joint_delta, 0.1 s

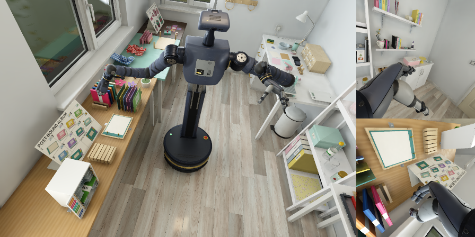R joints -26 31 71 102 31 -84 -76, 139 -747 256, -38 -64 -67, 86 3 -51, 20, tips 15 29 124, 24 64 125, 6 64 125, -10 40 66, -22 39 60. L joints 59 73 -29 141 37 -99 123, 493 330 596, 78 -23 -58, -41 -89 -20, 96, tips 15 12 123, 21 -106 124, 4 -106 125, -13 -107 122, -28 -104 102. Torso joints 816. Base. Camera 1277 -161 1263, -68 1 -74, -6 100 8

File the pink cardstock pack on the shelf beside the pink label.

R511505576410548517471501t500500500i500500500m500500500r500500500l500500500 L500500499500499500500500 B500500500
